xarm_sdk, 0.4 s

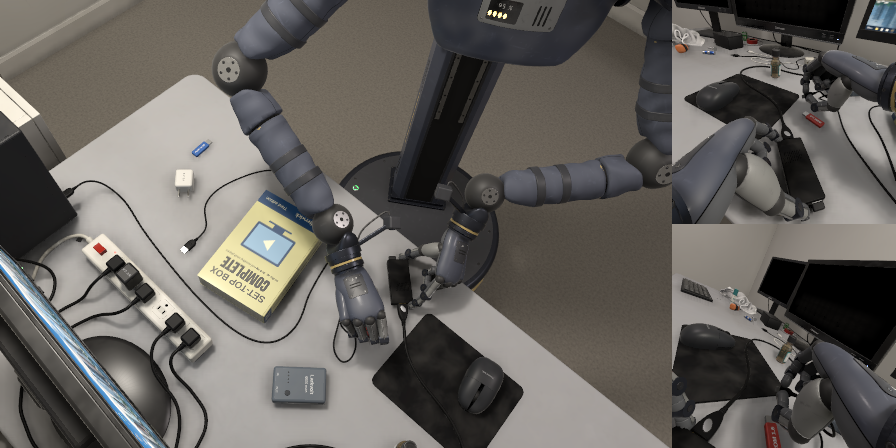R 559 -123 46, 41 39 -82, 81 26 53, 0, tips 18 34 107, 19 54 109, 7 44 68, -10 42 60, -22 40 54. L 426 -77 15, 16 -62 -77, -97 -25 -1, 61, tips 15 5 124, 15 -97 125, 7 -45 63, -10 -43 56, -22 -42 51. Base. Camera 880 -230 1028, -48 0 -88, -14 99 7
right.set_servo_cartesian([559.0, -123.3, 46.4, 147.4, -11.9, 115.7])
right.set_gripper_position(0)
right.move_thumb(17.7, 34.4, 106.8)
right.move_index(18.7, 54.3, 108.6)
right.move_middle(6.9, 44.3, 67.5)
right.move_ring(-9.8, 41.8, 60.5)
right.move_little(-21.6, 40.2, 54.2)
left.set_servo_cartesian([426.2, -77.3, 15.2, -179.4, -39.8, -76.1])
left.set_gripper_position(542)
left.move_thumb(14.6, 5.2, 124.3)
left.move_index(14.5, -96.8, 125.0)
left.move_middle(6.6, -45.3, 62.8)
left.move_ring(-9.9, -42.9, 55.8)
left.move_little(-22.0, -41.9, 51.0)
base.move(0.0, 0.0, 0.0)

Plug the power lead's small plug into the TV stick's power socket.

right.set_servo_cartesian([555.9, -124.9, 48.0, 148.8, -14.4, 117.7])
right.set_gripper_position(3)
right.move_thumb(18.3, 38.5, 104.1)
right.move_index(18.9, 51.2, 106.8)
right.move_middle(6.9, 44.4, 67.7)
right.move_ring(-9.8, 41.8, 60.6)
right.move_little(-20.7, 40.8, 54.2)
left.set_servo_cartesian([426.4, -77.2, 15.0, -179.4, -39.8, -76.1])
left.set_gripper_position(410)
left.move_thumb(16.6, -27.8, 125.3)
left.move_index(16.8, -65.2, 125.0)
left.move_middle(6.6, -45.4, 62.8)
left.move_ring(-10.0, -43.0, 55.5)
left.move_little(-21.6, -42.0, 51.1)
